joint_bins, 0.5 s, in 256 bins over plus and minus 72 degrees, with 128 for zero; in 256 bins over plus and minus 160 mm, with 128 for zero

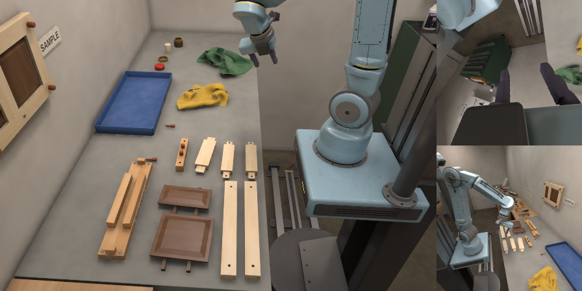R joints 32 1 17 128 -47 87 -107, 288 -131 295, -42 -24 -87, 89 -28 -36, 48. Torso joints 583. Base. Camera 408 843 745, 3 -77 -63, -100 -6 2

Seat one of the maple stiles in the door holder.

116 135 139 139 163 96 146 170 128 128 128 128
